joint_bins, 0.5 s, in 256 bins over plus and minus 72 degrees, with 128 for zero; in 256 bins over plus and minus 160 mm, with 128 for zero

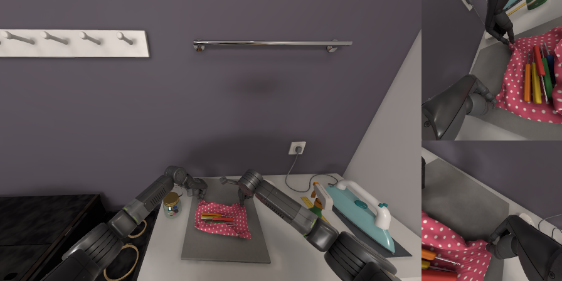R joints 57 23 -58 82 32 -85 57, 571 -124 252, -14 3 -99, 97 -19 -14, 0, tips 13 39 124, 17 52 126, 6 45 63, -10 43 56, -22 42 51. L joints 55 18 -47 65 62 -64 -26, 598 77 241, 0 0 -100, -59 81 0, 0, tips 9 -44 124, 17 -50 125, 6 -45 63, -10 -43 56, -22 -42 51. Torso joints 328. Base. Camera 95 4 822, 89 4 -45, 4 -100 0

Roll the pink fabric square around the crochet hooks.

128 130 129 134 129 123 130 1 128 128 128 128 128 128 128 128 128 128 128 128 128 128 128 134 128 130 128 130 122 129 0 128 128 128 128 128 128 128 128 128 128 128 128 128 128 128 128 128 128 128
